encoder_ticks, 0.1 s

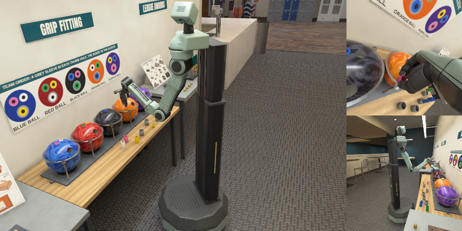R joints 46 18 112 -26 -96 25, 412 -457 234, -6 -7 -100, 13 -99 7, 15, tips 20 39 148, 31 72 150, 8 74 149, -14 52 67. Torso joints 660. Base. Camera 552 1426 1100, -24 -85 -48, -96 29 -4
2571,2250,3325,1755,955,2328,15,20,39,148,31,72,150,8,74,149,-14,52,67,660,0,0,2048

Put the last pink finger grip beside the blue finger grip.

2515,2299,3277,1729,937,2349,1,20,51,145,30,66,148,8,70,148,-14,52,67,660,0,0,2048
